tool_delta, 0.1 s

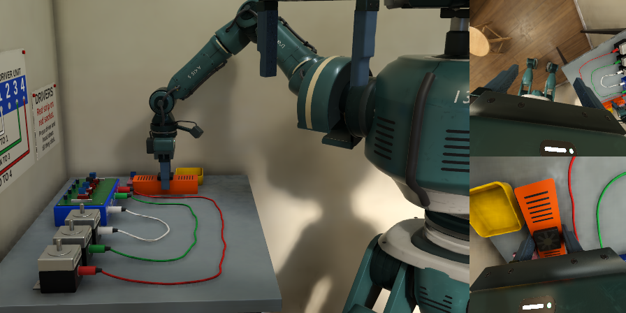R -175 409 1285, 0 100 1, 6 1 -100, 51. L 83 56 577, 0 100 0, -73 0 69, 110. Base. Camera 438, 0 26 97, 100 0 0

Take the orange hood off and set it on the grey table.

R500500503500500500490 B500500500
